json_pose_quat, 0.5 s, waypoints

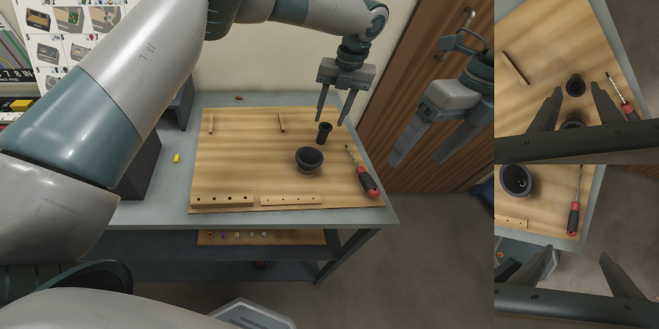R 536 -202 979, 0 0 -100, 43 -90 0, 90. L 709 -24 904, 0 0 -100, 0 -100 0, 54. Base. Camera 129 25 1322, 60 22 -77, 34 -94 0
{"right": {"position": [0.536, -0.202, 0.979], "rotation": [0.001, -0.975, -0.221, 0.002], "gripper": 0.090}, "left": {"position": [0.709, -0.024, 0.904], "rotation": [0.001, 1.000, -0.002, 0.000], "gripper": 0.054}, "base": [0.000, 0.000, 0.000]}

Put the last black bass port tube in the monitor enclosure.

{"right": {"position": [0.535, -0.204, 0.978], "rotation": [0.001, -0.975, -0.220, 0.001]}, "left": {"position": [0.708, -0.022, 0.878], "rotation": [0.002, 1.000, -0.002, -0.001]}, "base": [0.000, -0.001, -0.001]}
